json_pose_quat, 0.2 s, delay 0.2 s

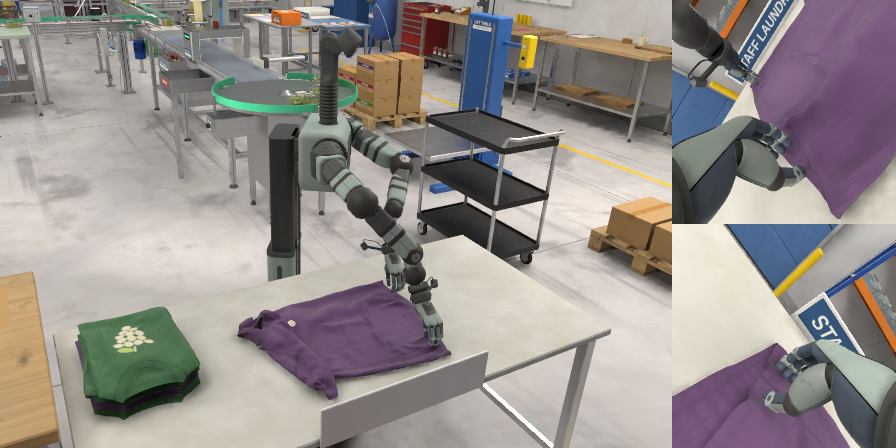R 437 -529 830, -2 0 -100, 58 -81 -1, 30, tips 13 18 104, 18 61 105, 3 61 105, -10 61 102. L 312 -242 828, 0 1 -100, -44 90 1, 30, tips 13 -19 104, 18 -61 106, 3 -61 105, -10 -61 102. Base. Camera 280 -2061 1925, -8 90 -43, 99 10 2
{"right": {"position": [0.437, -0.529, 0.830], "rotation": [0.002, -0.952, -0.305, 0.007], "gripper": 0.030, "thumb": [0.013, 0.018, 0.104], "index": [0.018, 0.061, 0.105], "middle": [0.003, 0.061, 0.105], "ring": [-0.010, 0.061, 0.102]}, "left": {"position": [0.312, -0.242, 0.828], "rotation": [0.003, -0.223, 0.975, 0.007], "gripper": 0.030, "thumb": [0.013, -0.019, 0.104], "index": [0.018, -0.061, 0.106], "middle": [0.003, -0.061, 0.105], "ring": [-0.010, -0.061, 0.102]}, "base": [0.000, 0.000, 0.000]}

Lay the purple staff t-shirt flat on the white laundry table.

{"right": {"position": [0.437, -0.529, 0.815], "rotation": [0.001, -0.952, -0.305, 0.007], "thumb": [0.012, 0.017, 0.105]}, "left": {"position": [0.312, -0.242, 0.810], "rotation": [0.006, -0.226, 0.974, 0.006], "thumb": [0.013, -0.018, 0.105], "index": [0.018, -0.060, 0.105], "middle": [0.003, -0.061, 0.106], "ring": [-0.011, -0.062, 0.102]}}
